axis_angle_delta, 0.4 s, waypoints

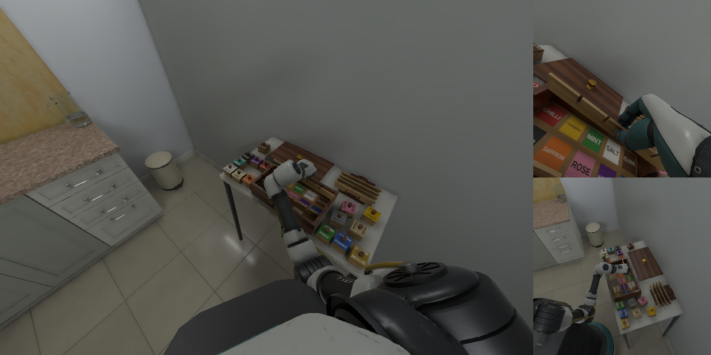R 512 -359 124, 15 -24 -96, 50 -82 28, 0, tips 15 39 124, 21 53 125, 6 53 124, -10 40 60, -20 35 59. Base. Camera 66 -30 699, 63 -23 -74, -35 -94 0

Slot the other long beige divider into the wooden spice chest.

position: 0.1 1.0 -0.9; rotation: 0.95 0.06 0.31 0.2; thumb: 0.4 3.3 -1.7; index: -0.1 -1.7 -0.9; middle: -0.2 -1.6 -1.0; ring: 0.0 0.0 -0.1; little: 0.1 0.0 0.0
base: 0.0 -0.1 0.0
